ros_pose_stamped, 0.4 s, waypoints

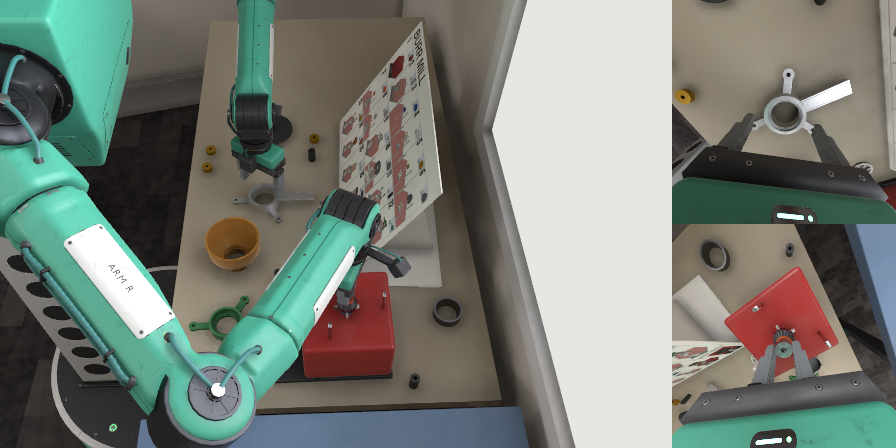R 498 -219 930, -1 0 -100, -38 -92 0, 25. L 326 145 804, -1 -1 -100, 81 -58 0, 86. Base. Camera 457 -803 1887, 2 61 -79, 100 -3 0
right_pose: {position: {x: 0.4983, y: -0.2194, z: 0.9303}, orientation: {x: 0.981, y: -0.195, z: -0.004, w: 0.001}}
right_gripper: {position: 0.0248}
left_pose: {position: {x: 0.3256, y: 0.1454, z: 0.8036}, orientation: {x: 0.889, y: 0.457, z: -0.004, w: 0.002}}
left_gripper: {position: 0.0858}
base: {forward: 0.0000, left: 0.0000, turn_left: 0.000}

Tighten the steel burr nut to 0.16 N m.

right_pose: {position: {x: 0.5006, y: -0.2199, z: 0.9306}, orientation: {x: 0.814, y: -0.581, z: 0.002, w: 0.004}}
right_gripper: {position: 0.0082}
left_pose: {position: {x: 0.3258, y: 0.1453, z: 0.8035}, orientation: {x: 0.889, y: 0.457, z: -0.004, w: 0.002}}
